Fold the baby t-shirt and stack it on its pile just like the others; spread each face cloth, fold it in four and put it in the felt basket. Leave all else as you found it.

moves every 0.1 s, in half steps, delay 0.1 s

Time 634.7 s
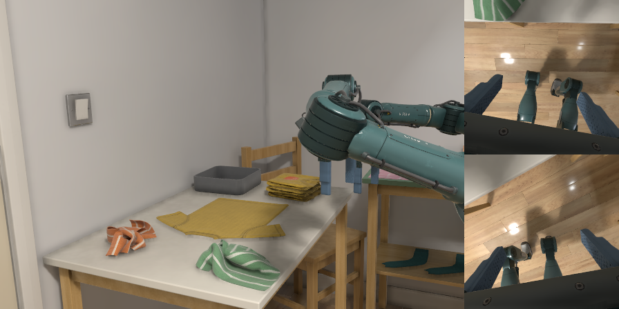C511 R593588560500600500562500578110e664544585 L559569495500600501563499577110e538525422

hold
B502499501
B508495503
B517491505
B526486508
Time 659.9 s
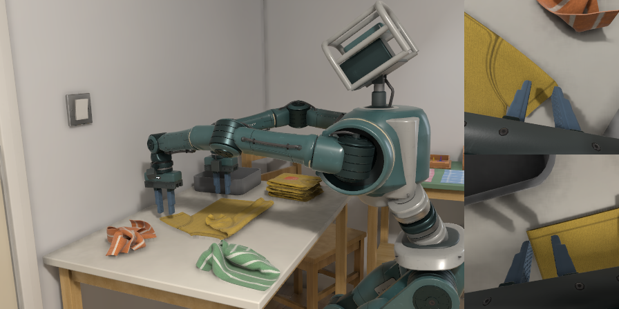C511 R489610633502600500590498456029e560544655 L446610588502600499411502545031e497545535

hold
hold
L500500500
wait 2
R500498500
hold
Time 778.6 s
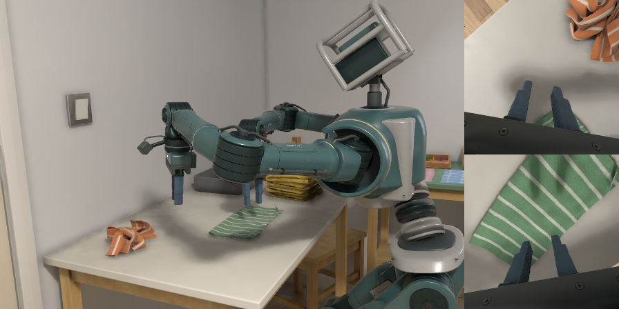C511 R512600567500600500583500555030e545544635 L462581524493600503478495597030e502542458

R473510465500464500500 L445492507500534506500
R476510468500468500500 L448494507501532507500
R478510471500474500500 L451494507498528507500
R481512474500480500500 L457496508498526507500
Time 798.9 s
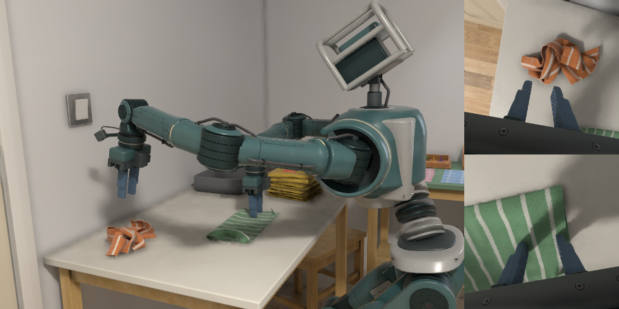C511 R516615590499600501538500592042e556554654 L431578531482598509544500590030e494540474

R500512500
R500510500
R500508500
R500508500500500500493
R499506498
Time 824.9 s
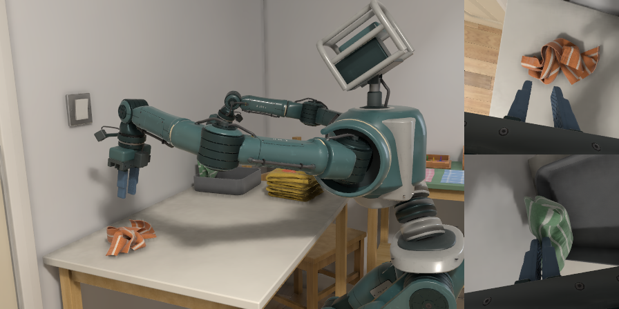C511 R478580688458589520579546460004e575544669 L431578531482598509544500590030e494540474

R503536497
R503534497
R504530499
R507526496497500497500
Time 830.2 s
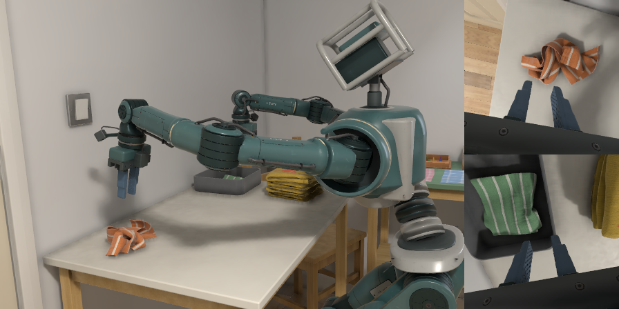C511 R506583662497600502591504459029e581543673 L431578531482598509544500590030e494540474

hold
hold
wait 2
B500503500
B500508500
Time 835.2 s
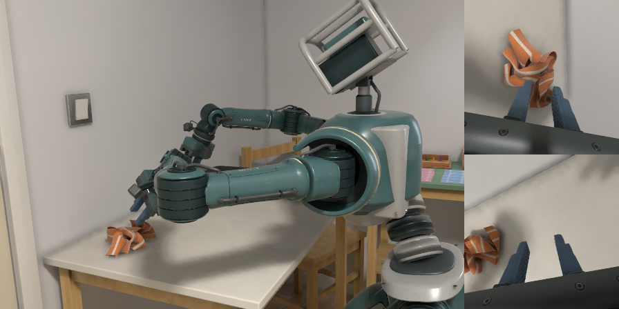C511 R459585599455589502548523585038e551547632 L436594535443569544459430558030e478553436

R476508478509472511500 L507518518520486502500
R478510480509476511500 L503518516515490503500
R480508480508482509500 L499516514511494504500
R480508480508486506500 L496516514510494502500
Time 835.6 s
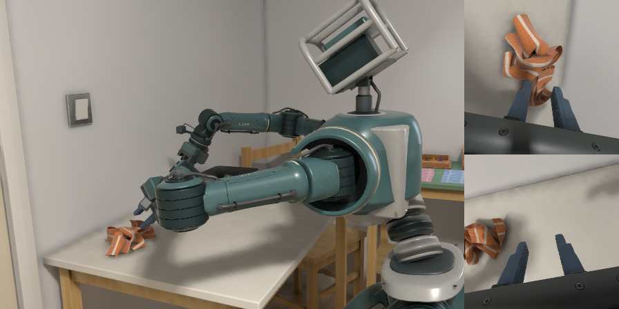C511 R454587593448585498527519594041e549549630 L437598539437562547455422544030e477559438

R482508481508486506500 L490516513508494501500
R483510483506486508500 L488516513507496502500
R483508486506488508500 L486516514507498502500
R484508487506488508500 L485514513506498500500
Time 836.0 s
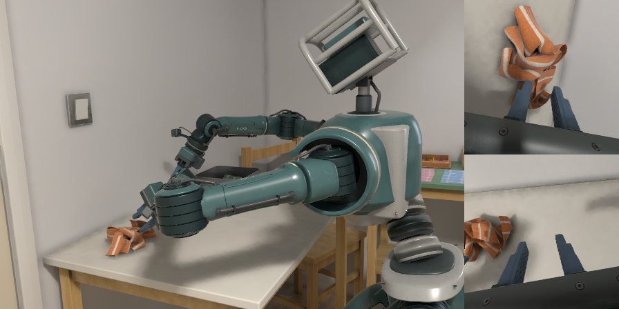C511 R450589590444583497518515597041e547550629 L435601542435559548454420538030e477561440

R487508488505488506500 L486512509506496500500
L491508505
R497502497
hold
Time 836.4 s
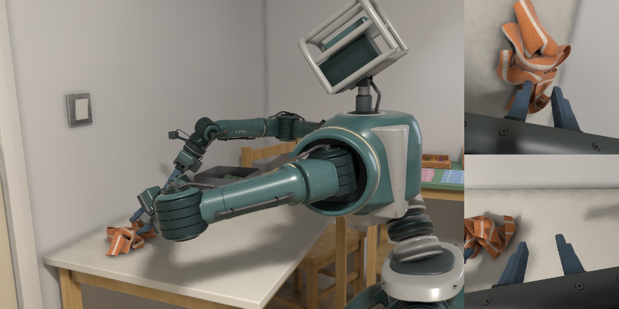C511 R448590588441581496511512599041e546551628 L432604544434558549454418534030e476564442

R500500500
L500500500
L498504504
L494508508
L491510511
L489510512501500502500e494498515
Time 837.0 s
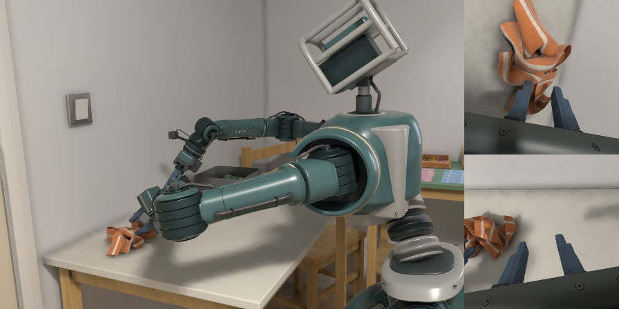C511 R448590588441581496511513599041e546551628 L432604545434558549454418535030e476564443

L488510513e494498515
L485508513
L483506511
L486506512
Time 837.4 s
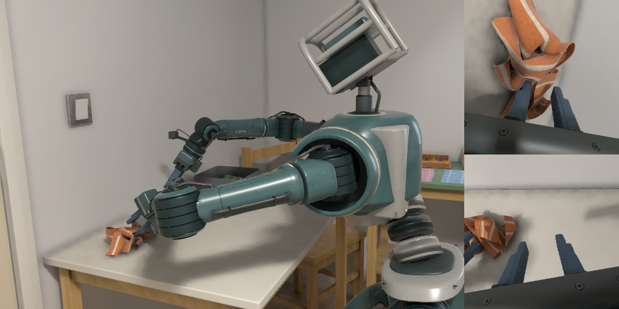C511 R448590588441581496511513599041e546551628 L429606547434557549454418534030e475564446

L486504512
L486502509
hold
hold
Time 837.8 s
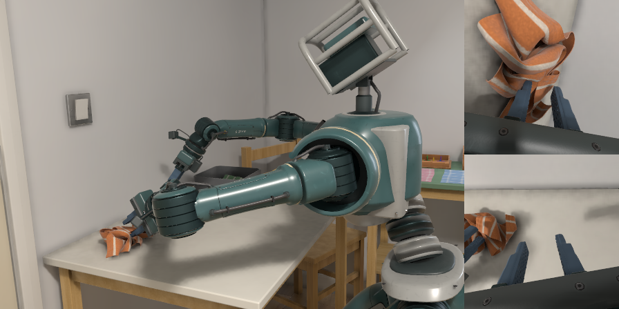C511 R448590588441581496511512599041e546551628 L426607550434557549454418534030e474565449

hold
L500500500500498500489
hold
L500500500
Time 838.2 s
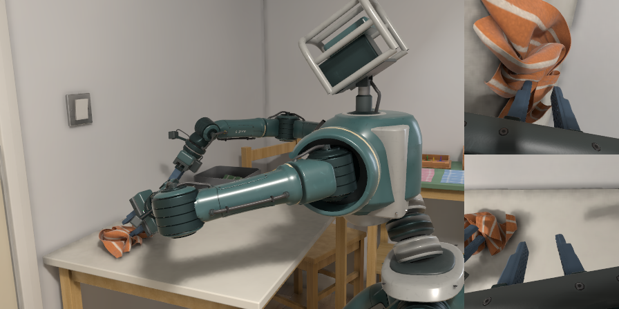C511 R448590588441581496511513599041e546551628 L426607550434557549454418534029e474565449

hold
L500500500500500500482
hold
hold
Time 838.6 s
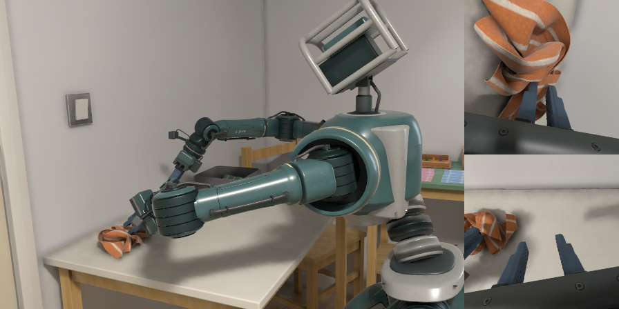C511 R448590588441581496511513599041e546551628 L426607550434557549454418534010e474565449

hold
hold
hold
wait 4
L503500497500502500510
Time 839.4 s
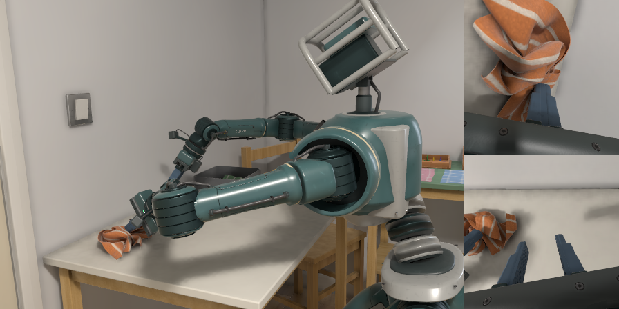C511 R448590588441581496511513599041e546551628 L426607550434557549454418534000e474565449

L508498494
L511498491
L511498491499500498511
L511500491
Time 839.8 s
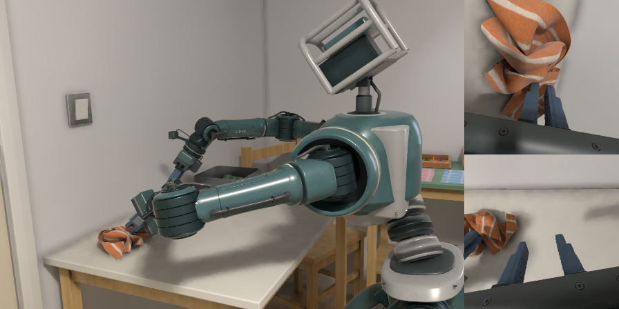C511 R448590588441581496511513599041e546551628 L428607549434557549454418534014e474565448

L512500493500500500515
L512500493
L510500494
hold
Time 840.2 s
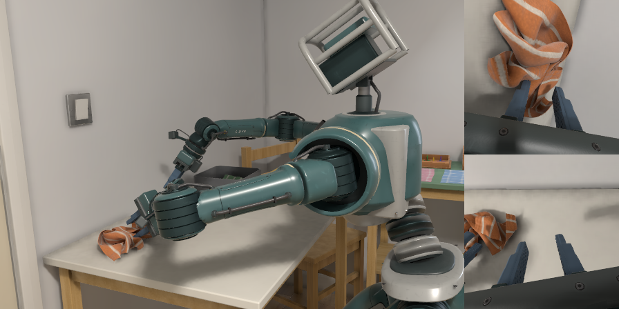C511 R448590588441581496511513599041e546551628 L430607547434557549454418534034e475565446

L502500499
hold
hold
L496496501
L493492504
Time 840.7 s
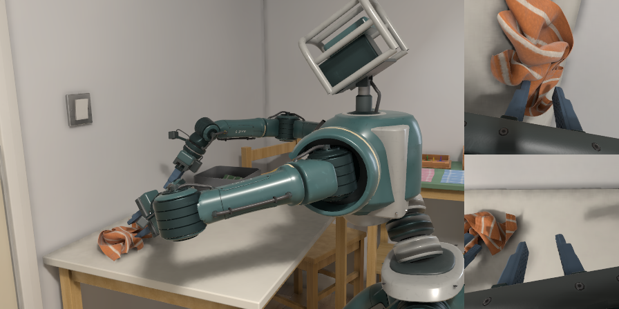C511 R448590588441581496511513599041e546551628 L430607547434557549454418534034e475565445

L491492505
L490498506
L487502506
L485506507
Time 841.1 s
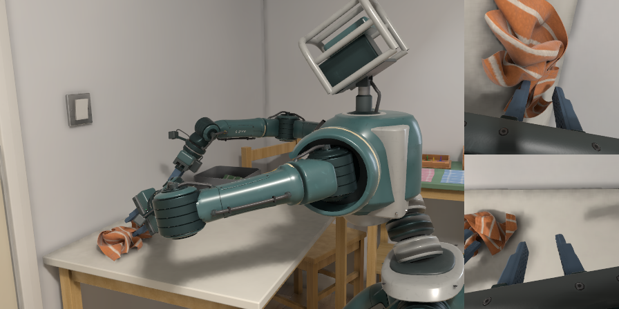C511 R448590588441581496511513599041e546551628 L428606548434557549454418534034e475564446

L488508507
L491510505
L493510504
L494510502
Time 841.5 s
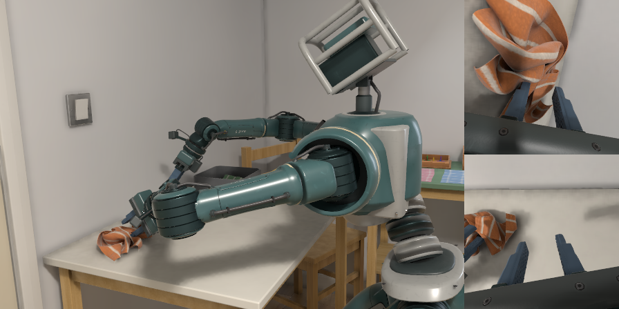C511 R448590588441581496511513599041e546551628 L426607549434557549454418534034e474565448

L495506504
L494502505
L490498506
L487498506
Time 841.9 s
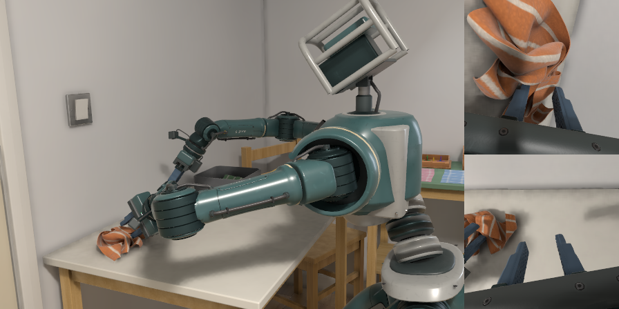C511 R448590588441581496511513599041e546551628 L424609550434557549454418534034e474566449

L488500507
L488500507
L486498509
L488498507
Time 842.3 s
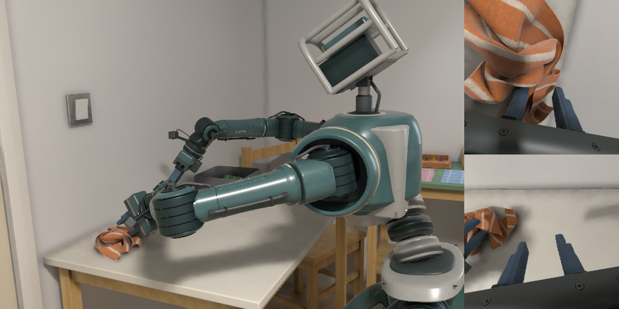C511 R448590588441581496511513599041e546551628 L422608552434557549454418534034e474566451

L493500504
hold
hold
L500500500
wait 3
L506496500
L510492502
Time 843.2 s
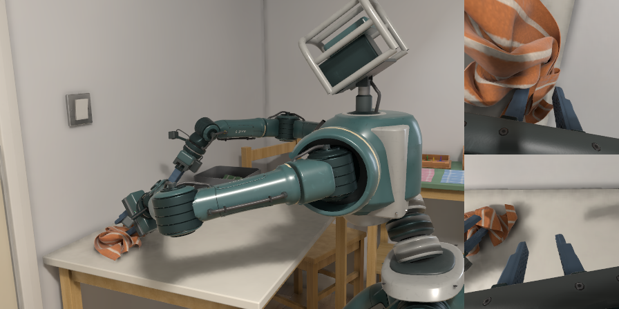C511 R448590588441581496511513599041e546551628 L420608552434557549454418534034e473565452

L511492504
L512496508502498499500
L513500515
L514504520
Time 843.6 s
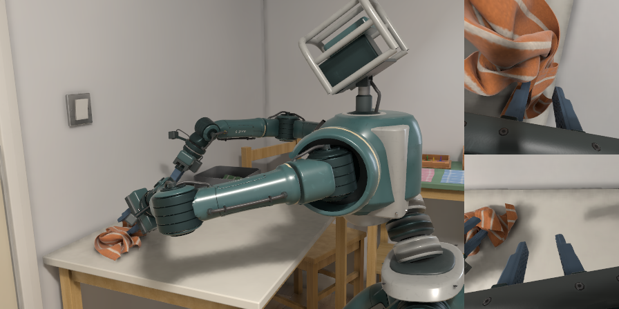C511 R448590588441581496511513599041e546551628 L423607553434557549454418534034e473565453

L512504521
L509502516e496494517
L499500514e496490514
L492500512e498498513
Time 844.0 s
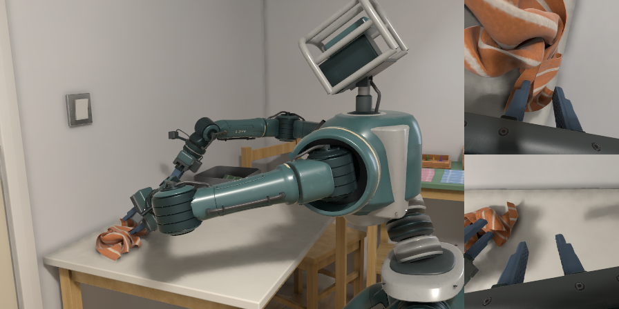C511 R448590588441581496511513599041e546551628 L425607557434557549453418533034e472566456

L485500510
L482500510
L481496508
L485494507
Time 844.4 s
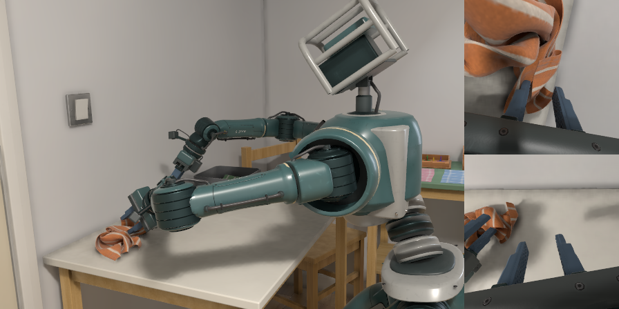C511 R448590588441581496511513599041e546551628 L422607560434557549453418533034e472565460

L487492503
L487494500500500500497
L490494498
L493496495
